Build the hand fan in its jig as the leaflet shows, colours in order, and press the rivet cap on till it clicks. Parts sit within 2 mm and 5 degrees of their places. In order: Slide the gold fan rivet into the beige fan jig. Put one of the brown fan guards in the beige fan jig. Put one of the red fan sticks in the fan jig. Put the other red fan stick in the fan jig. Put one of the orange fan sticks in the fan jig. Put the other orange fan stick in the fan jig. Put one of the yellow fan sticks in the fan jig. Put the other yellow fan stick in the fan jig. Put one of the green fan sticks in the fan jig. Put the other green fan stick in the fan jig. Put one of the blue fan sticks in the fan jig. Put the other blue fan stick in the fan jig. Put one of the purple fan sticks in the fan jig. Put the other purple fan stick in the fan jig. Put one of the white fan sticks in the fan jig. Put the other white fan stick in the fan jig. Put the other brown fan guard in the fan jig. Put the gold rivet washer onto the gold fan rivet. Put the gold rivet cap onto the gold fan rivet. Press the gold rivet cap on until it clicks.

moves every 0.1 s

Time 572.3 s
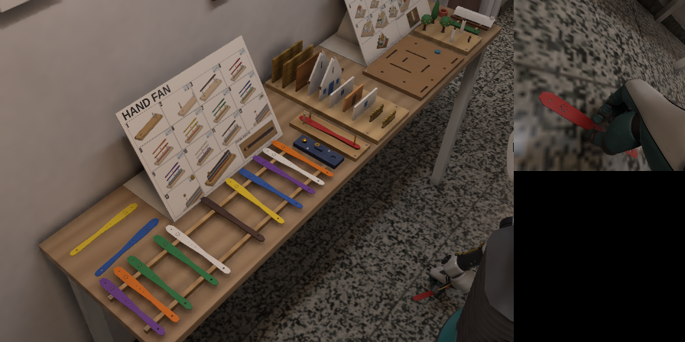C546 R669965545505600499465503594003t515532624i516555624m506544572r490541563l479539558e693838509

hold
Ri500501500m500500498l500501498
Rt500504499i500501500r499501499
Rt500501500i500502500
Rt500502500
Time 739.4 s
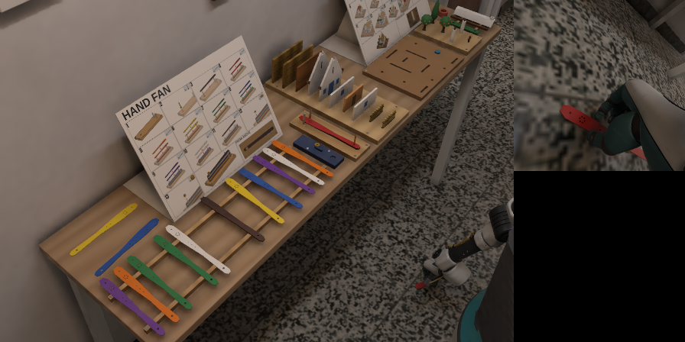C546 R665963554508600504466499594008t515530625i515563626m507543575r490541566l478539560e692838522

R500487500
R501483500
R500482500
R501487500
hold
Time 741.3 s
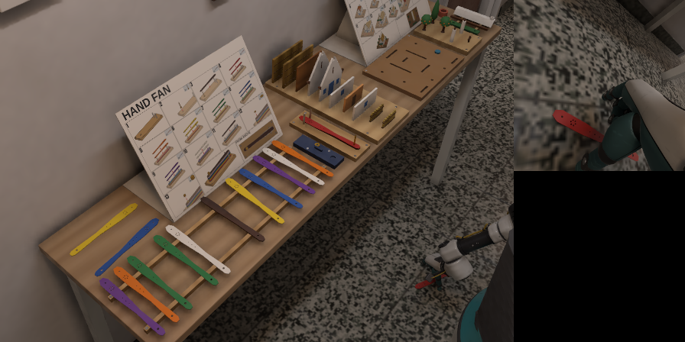C546 R665956554508600504466499594071t515488623i515605624m507543575r490541566l478539560e707836525

R503495497498501500500t500512501i500494501
R505493494497501500500t501516500i500488501
R507496492496500500500t500515498i500488501
R508502490495500500500t500511493i500492499
R509506489495500499500t501512485i500491490
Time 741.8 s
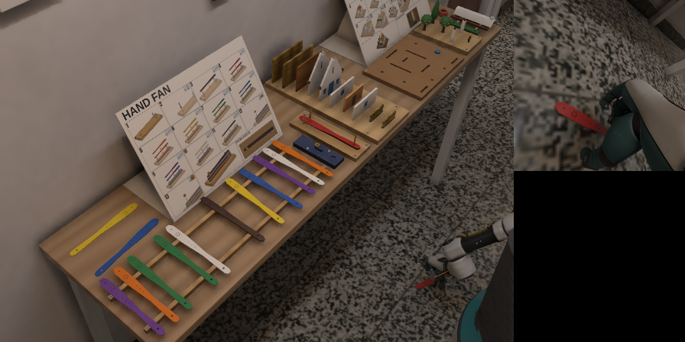C546 R667956551508600498466505594046t515506621i515591626m507543575r490541566l478539560e711835526

R508507489495500499500t501510485i500489484
R506504492t501511489i501490483
Rt500510495i501491490
Rt501511499i501490497
Rt501509500i501488500
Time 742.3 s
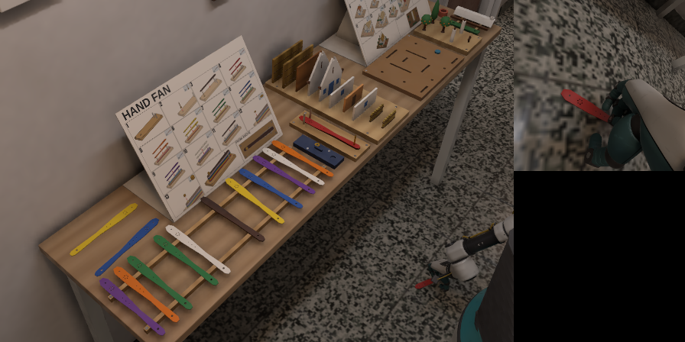C546 R670958548509599493467510594021t517523606i516574608m507543575r490541566l478539560e711835526

Rt500499500i500499500m500500499r500500499l500500499
Rt500498500i501495500m499500500r500499500l501500500
Rt499496500i500498499
Rt500497499i501495499m500500498r500500499l500500499
Rt500504500i500498500m501500500r499500500l500500501 B498497501
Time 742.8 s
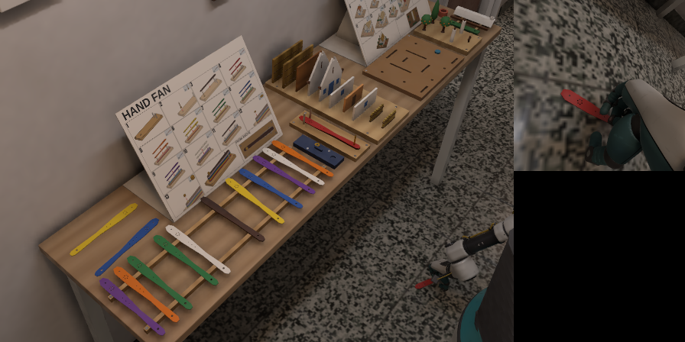C546 R670958548509599493467509594017t517523606i517566607m506543574r490540566l479539559e711835526

Rt501505500 B492489504
Rt501504500m500500501r500500501l500500501 B485478507
Rt500499500i500499500 B480470509
Rt500500499i500498499m499500499r500500499l500500498 B480469510
Rt500502500i500499500m500500501r500501500l501500500 B483474508
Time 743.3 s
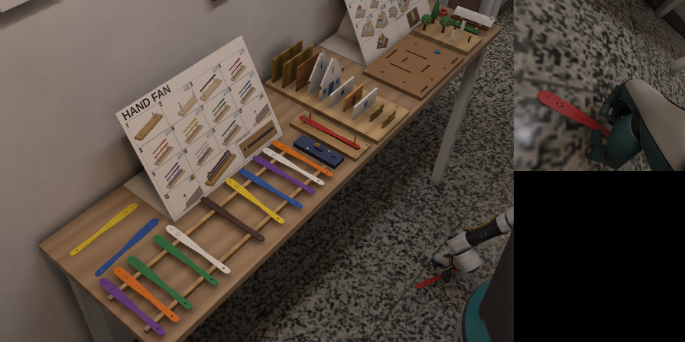C546 R675958558509599493464510593013t517526606i518565608m506543574r490540566l478539560e716835536

Rt500502499i500498499m500500499r500500499l500500499 B490485505
Rt500501500m500500498r500500498l500500498
Rt500501500i500501500m500501500r500500501l500500501
R500498500m500500501r500500501l500500501
Rm500500502
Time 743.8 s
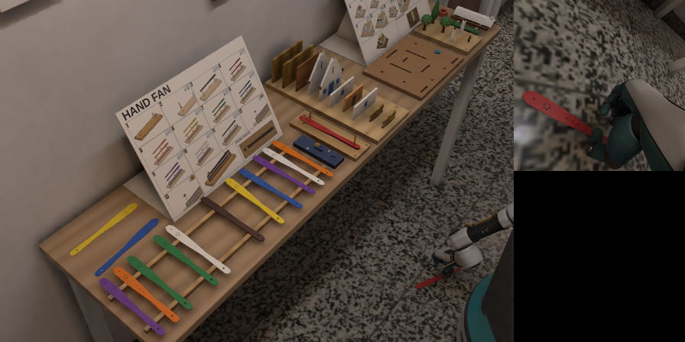C546 R676958561510599494463509593010t517529606i518564607m506544573r490540566l479539559e718835540

hold
hold
R501505500
R501512499
R502515496
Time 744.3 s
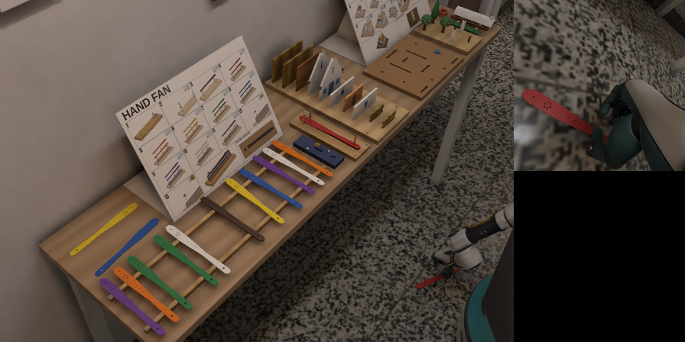C546 R677961561510599494463509593010t517529606i518565607m506543574r490540566l478539560e714836539

R502513495
R502511495
R501508497
R500505499
R500502499
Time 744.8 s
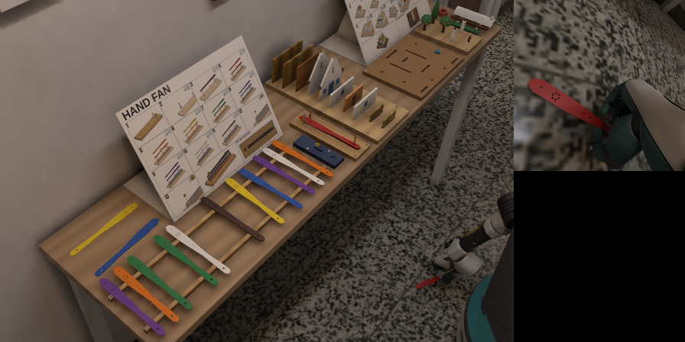C546 R677967559510599494463510593010t517529606i518565607m506543574r490540566l478539560e700838534

R500500499
hold
hold
hold
Rt500505500i500495500
hold
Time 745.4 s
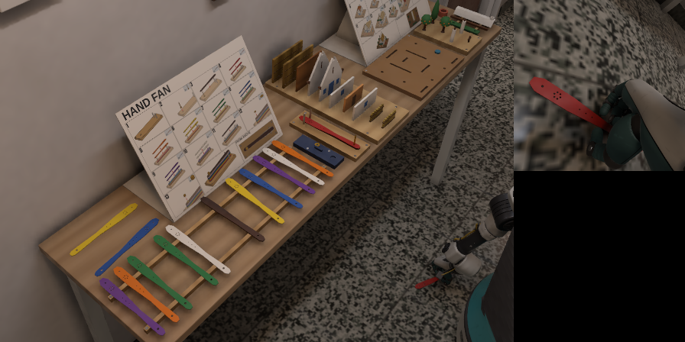C546 R677968559510599494463510593009t517530606i518564608m506543574r490540566l478539560e695838533

hold
Ri500495500
Ri500495500
Rt500501500
Rt500499499i500499499
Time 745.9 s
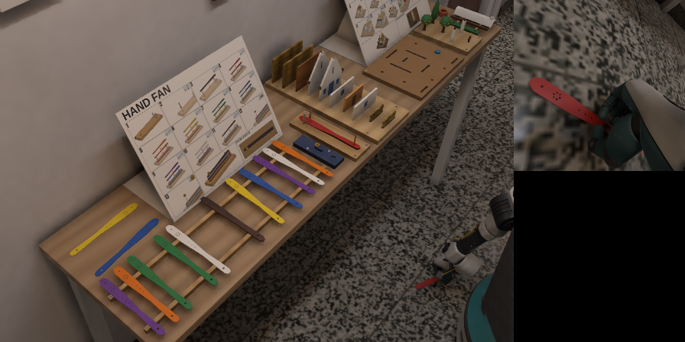C546 R677968559510599494463509593002t517534606i518558608m506543574r490540566l478539560e695838533

Rm500500498r500500498l501500498
Rm500500497r500500497
Rt500502500i500498500l501500497
Ri500498500m500500497r500501498l500501498
hold
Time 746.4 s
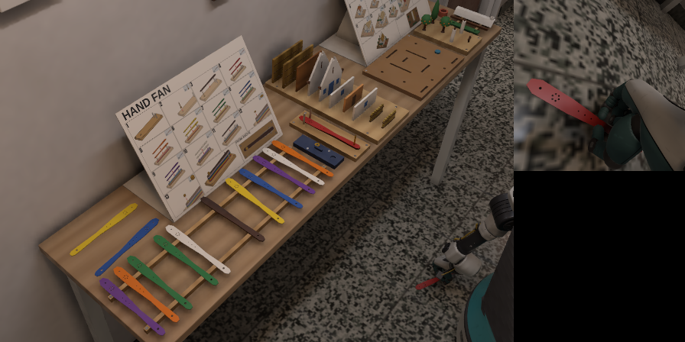C546 R677968559510599494463510593002t517533606i518557608m506543571r490540563l479539557e695838533

hold
hold
hold
R500497500
R500495501
R500492501
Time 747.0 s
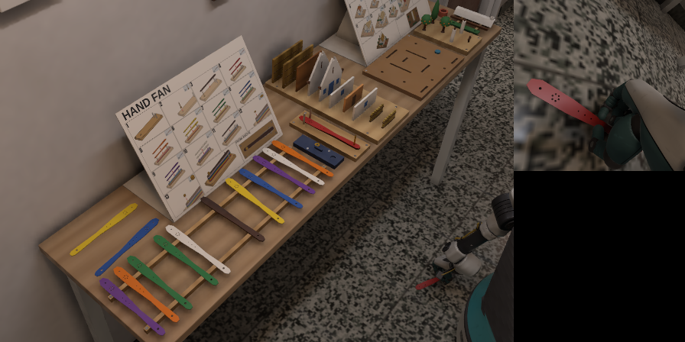C546 R677967559510599494463510593002t517534606i518557608m506543570r490541562l479540556e698838534

R500489501
R498488502
R498488503
R499491503
hold
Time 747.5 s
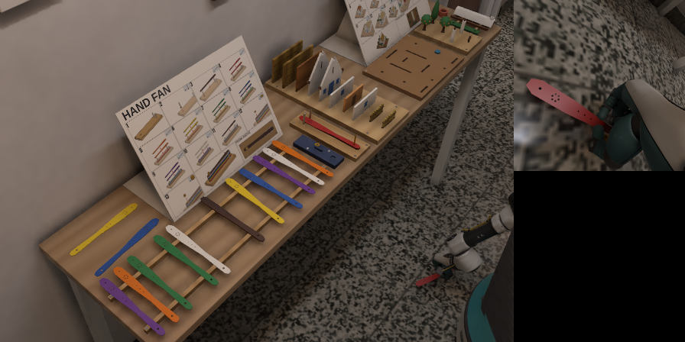C546 R677963560510599494463509593002t517534606i518557608m506543570r490541562l479540556e711837537

hold
hold
hold
R499494501
R498489503501502501500
R498484506502503502500
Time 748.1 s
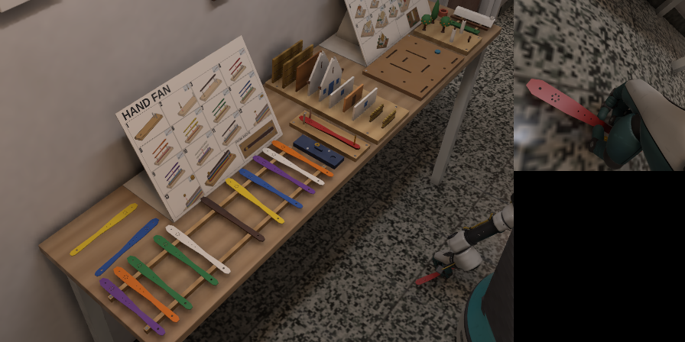C546 R676961561509599494464509593002t517534606i518557608m506543570r490541562l479540556e714836539

R497481506502504502500
R497478507502504502500
R497476507502505503500
R499475506502505503500
R500475504502505503500
